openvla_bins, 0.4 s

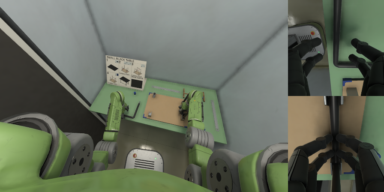R 351 143 860, 0 56 83, 97 20 -14, 5, tips 18 -13 147, 18 8 147, -18 8 147, -18 -11 147. L -174 151 834, 0 56 83, 29 -79 54, 57, tips 18 36 147, 18 -36 146, -18 -36 147, -18 36 147. Base. Camera 834, 0 -56 -83

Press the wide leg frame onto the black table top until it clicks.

126 140 138 125 128 128 0 128 132 126 128 122 125 128 121 125 128 135 125 127 128 127 128 128 128 115 128 128 128 128 128 128 128 128 128 128 128 128 128 128 128
